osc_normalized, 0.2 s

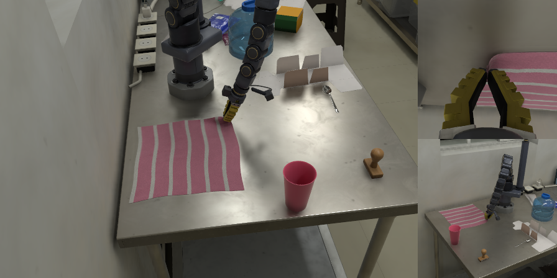R 234 -86 39, -30 -25 -92, 65 -76 -1, 0. Camera 827 -797 791, -51 53 -68, 76 64 -7

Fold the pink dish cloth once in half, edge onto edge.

[0.071, -0.132, 0.195, 0.057, -0.033, -0.038, 1.00]
